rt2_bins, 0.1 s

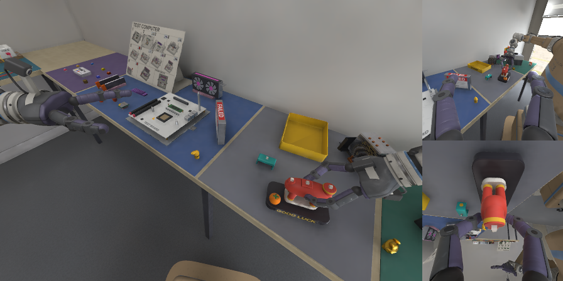R 358 -187 85, 10 63 -77, -99 17 1, 35, tips 0 -25 145, 0 27 146. L 352 256 265, 29 -96 -7, -95 -29 12, 126, tips 0 75 146, 0 -74 147. Base. Camera 114 15 452, 69 13 -71, 18 -98 0

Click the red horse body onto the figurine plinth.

0 128 128 127 128 128 128 214 128 128 128 128 128 128 128 128 128 128 128 128 0 128 128 128 128 128 128 128 128 128
